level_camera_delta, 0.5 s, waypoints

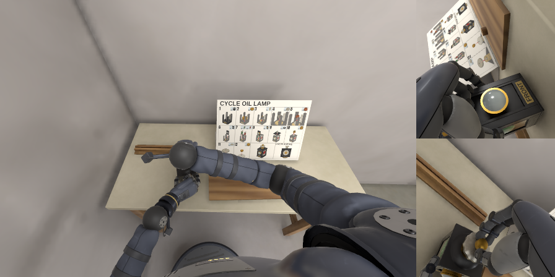R -95 549 334, -2 100 0, -10 -1 99, 10, tips 14 34 124, 24 60 125, 6 59 125, -10 42 56, -22 41 51. L -90 635 301, -17 45 88, -98 0 -19, 44, tips 14 -7 124, 14 -89 125, 6 -45 63, -10 -43 56, -22 -41 51. Camera 708, 0 78 63, 100 0 0

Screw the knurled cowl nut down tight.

R500500501500502499490t501502500i500499500m500499499r500500500l501499500 L500501500500500500485t503478498i503522499m500500500r500500500l500500500
